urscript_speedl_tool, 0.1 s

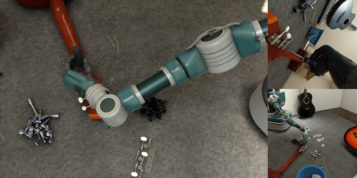R -100 856 528, -2 24 97, -100 7 -3, 19, tips 4 28 123, 21 60 125, 4 63 126, -13 64 123, -26 59 109. Camera 1004, 7 88 46, 100 -8 0

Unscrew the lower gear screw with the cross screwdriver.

speedl(in_tool([0.006, 0.010, 0.005, 0.00, 0.00, 0.00]), a=5)
rq_move(245)
set_thumb([0.000, 0.000, 0.000])
set_index([0.000, 0.000, 0.000])
set_middle([0.000, 0.000, 0.000])
set_ring([0.000, 0.000, 0.000])
set_little([0.000, 0.000, 0.000])
